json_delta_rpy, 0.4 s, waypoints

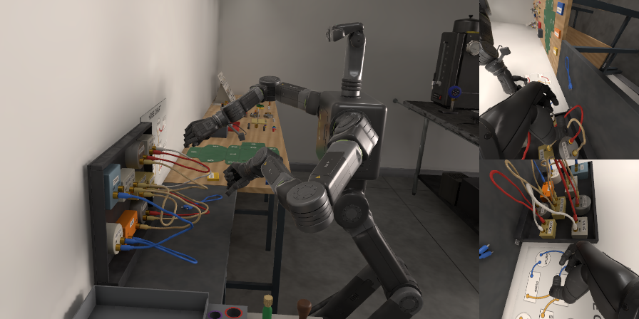R 552 -138 1065, 66 -26 -71, 47 88 11, 13, tips 17 27 106, 18 66 108, 7 44 74, -10 40 66, -21 39 60. L 391 100 983, 72 0 -70, -1 100 0, 13, tips 17 -28 106, 17 -67 108, 6 -43 74, -10 -40 66, -21 -39 60. Base. Camera 309 1445 1513, 3 -96 -29, -100 -4 4

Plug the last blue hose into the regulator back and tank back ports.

{"right": {"position": {"x": -70.6, "y": -89.5, "z": -100.6}, "rotation": {"roll": -4.1, "pitch": 1.0, "yaw": -28.1}, "grip": 0.14, "thumb": {"thumb_x": 0.0, "thumb_y": 0.1, "thumb_z": 0.0}, "index": {"index_x": -0.5, "index_y": 0.5, "index_z": 0.0}, "middle": {"middle_x": 0.0, "middle_y": -0.3, "middle_z": -0.7}, "ring": {"ring_x": -0.2, "ring_y": 0.0, "ring_z": -0.6}, "little": {"little_x": -0.4, "little_y": 0.1, "little_z": 0.4}}, "left": {"position": {"x": 0.0, "y": -0.3, "z": 0.1}, "thumb": {"thumb_x": 0.0, "thumb_y": 0.1, "thumb_z": 0.0}, "index": {"index_x": -0.2, "index_y": -0.4, "index_z": -0.1}, "middle": {"middle_x": -0.7, "middle_y": -0.4, "middle_z": 0.7}, "ring": {"ring_x": 0.0, "ring_y": 0.1, "ring_z": -0.1}, "little": {"little_x": 0.2, "little_y": 0.0, "little_z": 0.1}}, "base": {"forward": 0.2, "left": 0.0, "turn_left": 0.0}}
